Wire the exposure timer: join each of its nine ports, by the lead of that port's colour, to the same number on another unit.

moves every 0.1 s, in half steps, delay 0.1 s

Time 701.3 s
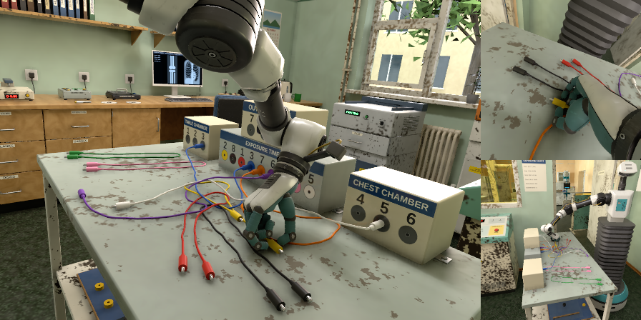C516 R520576381515595473412500452010t517529606i518565608m506543574r490540566l479539560e491485359

hold
hold
R494492499
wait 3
Rt500505500i500495500
R496496498
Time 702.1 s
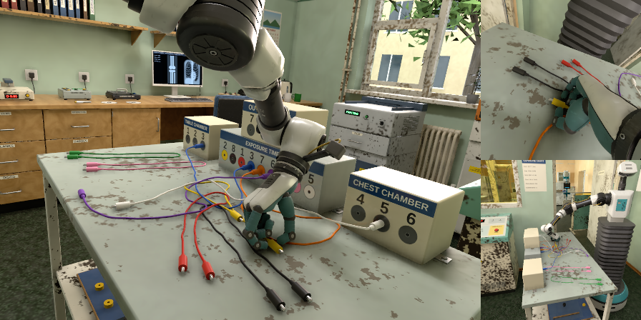C516 R520575381515595473412500452010t517529606i518565608m506543574r490540566l479539560e491484359

Ri500495500
Ri501495500
Rt500501500i501495500
Rt500497500i500499500
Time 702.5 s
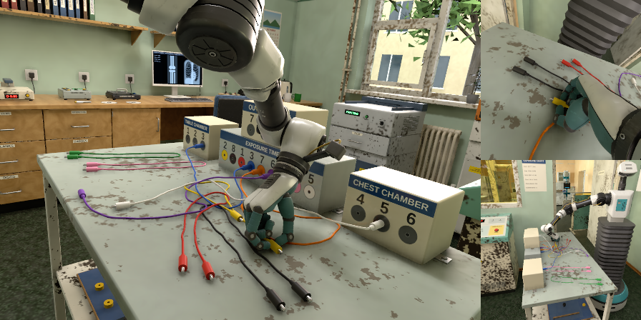C516 R520576381515595473412500452003t517534606i518560608m506543574r490540566l479539560e491485359

Rt501507496i501492495m500500498r500500499l500501498
Rt502517490i503485489m500500497r500500497l501500497
Rt504524485i505480485m500500497l501500497
Rm500500497r500500497l501501497
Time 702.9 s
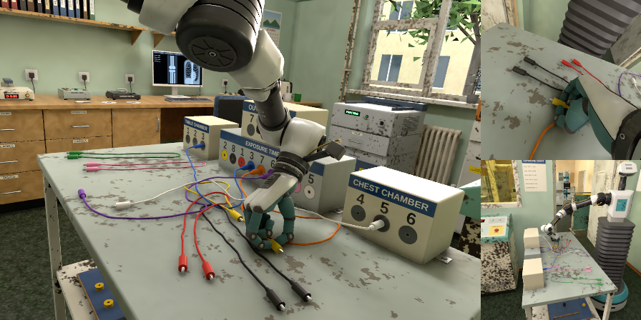C516 R520576381515595473412500452001t518534606i518557607m506543572r490540564l479539558e491485359

Rt502522486i504479486m500500497r500500497l501501497
Rt501517490i504483489m500500497
Rt500512493i503486492m500500497r500500497l500500498
Rt500510495i502489494m500500497l500500498
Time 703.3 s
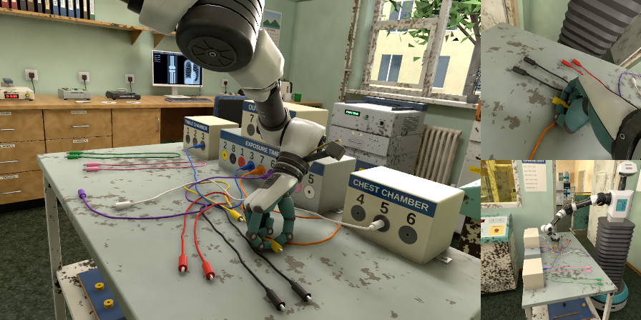C516 R520576381515595473412500452000t519536606i519558608m507543569r490540561l479540555e491485359

Rm500500497r500501497l500500498
hold
Rm500500497r500501498l500501498
hold
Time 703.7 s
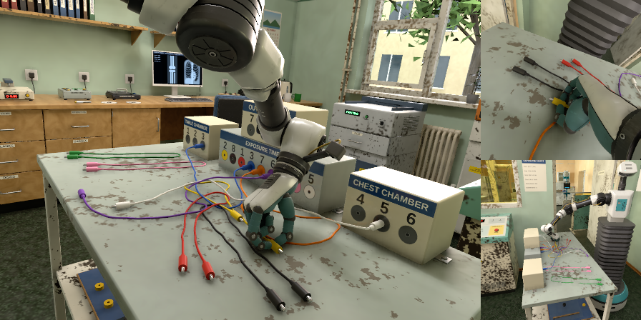C516 R520576381515595473412500452000t518535606i518558608m507543565r490540558l479540552e491485359

hold
R492470501m500502499r499502499l500501499
R484448505498500498500
R450446520490500495500t502512494i503487492l500501500
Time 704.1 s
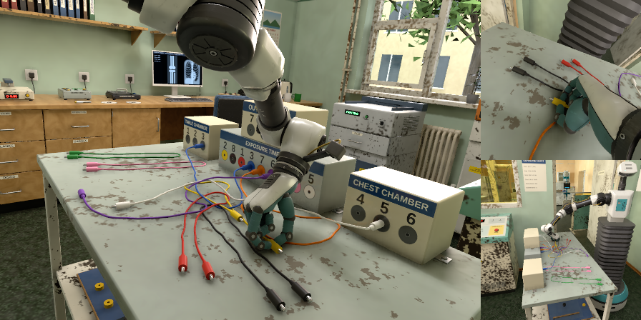C516 R520575381514595473412500453001t518535606i518558608m507544563r490541556l478541551e492482360

R411464535482498494500t501513493i503486491
R387480549479500492500
R385490556481502488500
R390496571490512481500t501515492i503485490
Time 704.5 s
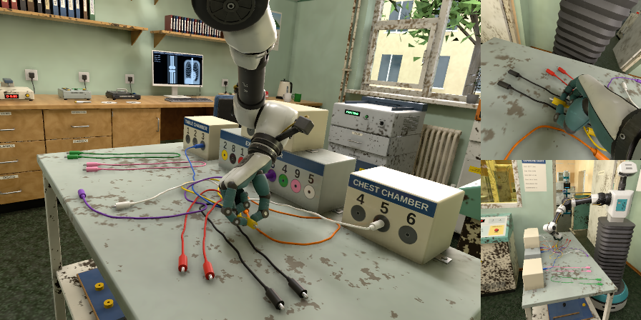C516 R506567387519591464412499452001t518535606i518558608m507545562r490543556l478542551e493473365

R398494588503524470500t502513493i503486491r500501499
R411490603513540463500t501510495i502488493
R423488608522552460500
R433488605525558462500t501512494i503487492
